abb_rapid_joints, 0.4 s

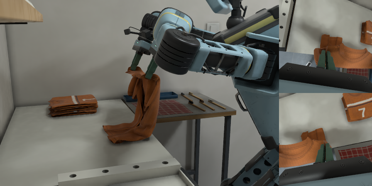R joints 133 19 -87 97 -94 80 -129, 540 6 1055, 36 21 -91, 49 -87 -1, 5. L joints 130 50 -75 134 86 -103 108, 430 206 1060, 44 7 -90, 42 -90 14, 4. Torso joints 387. Base. Camera 207 1278 1251, 23 -95 -23, -97 -23 -1
T_ROB_R: MoveAbsJ [133.3,19.0,-86.5,97.3,-93.8,80.0,-128.7], vmax, fine, tool0;
T_ROB_R: g_MoveTo 4.5;
T_ROB_L: MoveAbsJ [130.5,50.2,-75.1,133.9,85.9,-102.9,108.1], vmax, fine, tool0;
T_ROB_L: g_MoveTo 4.3;
Set_torso [386.7];
Set_base [0.0,0.0,0.0];

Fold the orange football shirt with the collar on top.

T_ROB_R: MoveAbsJ [134.1,19.7,-85.5,97.0,-93.0,80.5,-129.5], vmax, fine, tool0;
T_ROB_R: g_MoveTo 0.0;
T_ROB_L: MoveAbsJ [131.7,49.1,-74.3,132.8,87.0,-104.0,108.1], vmax, fine, tool0;
T_ROB_L: g_MoveTo 0.0;
